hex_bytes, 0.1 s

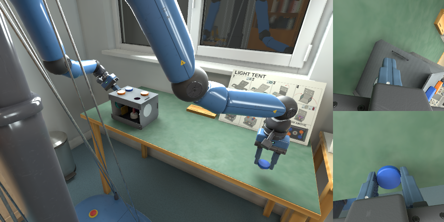R 367 472 504, 0 100 -1, 85 -1 -52, 40. L -264 429 1027, 69 71 -14, 69 -71 -15, 0. Base. Camera 528, 1 47 88, 100 -2 0

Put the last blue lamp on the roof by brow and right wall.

8717047988017E9804FC6800800800800800800FFF800800800
